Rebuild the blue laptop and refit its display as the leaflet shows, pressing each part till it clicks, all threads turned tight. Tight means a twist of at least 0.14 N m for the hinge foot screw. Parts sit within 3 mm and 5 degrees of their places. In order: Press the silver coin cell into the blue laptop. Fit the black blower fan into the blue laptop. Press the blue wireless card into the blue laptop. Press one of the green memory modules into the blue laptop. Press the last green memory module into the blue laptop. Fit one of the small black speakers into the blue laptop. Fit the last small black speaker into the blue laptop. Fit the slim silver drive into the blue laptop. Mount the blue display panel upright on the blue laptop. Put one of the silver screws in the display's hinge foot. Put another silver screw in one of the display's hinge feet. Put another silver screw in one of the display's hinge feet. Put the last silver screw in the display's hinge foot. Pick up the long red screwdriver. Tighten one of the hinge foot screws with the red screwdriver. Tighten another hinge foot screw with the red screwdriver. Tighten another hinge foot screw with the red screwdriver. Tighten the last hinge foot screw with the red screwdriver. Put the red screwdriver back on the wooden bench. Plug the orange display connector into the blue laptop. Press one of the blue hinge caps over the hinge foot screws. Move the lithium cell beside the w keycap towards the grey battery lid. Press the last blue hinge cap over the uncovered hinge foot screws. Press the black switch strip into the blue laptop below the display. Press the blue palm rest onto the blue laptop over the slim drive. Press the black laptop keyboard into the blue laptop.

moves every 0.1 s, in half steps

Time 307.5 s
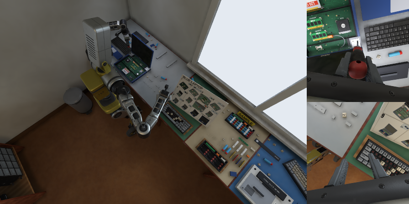C565 R508777377501597526600500496048e474716299 L422773536500600502470498595033e352724524

L497490500500494500500
L500488500500458500500e502488501
L501492498500418500500
L503498500500398500500
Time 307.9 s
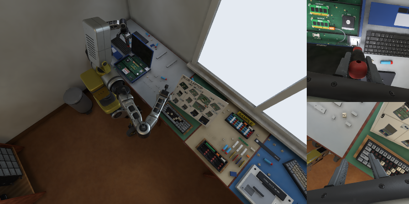C565 R508777377501597526600500496048e474715299 L422771536499600501435498576033e352723524

L501500498500394500500
L500500500500394500500
L500500500500394500500
L500500500500392500500
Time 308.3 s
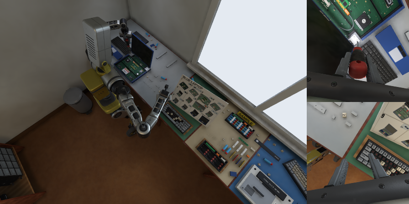C565 R508777377501597526600500496048e474715299 L422772536499600500402498518033e352724524

L501500498500392500500
L503500500500394500500e502494501
L502500501500394500500
L502498501500394500500
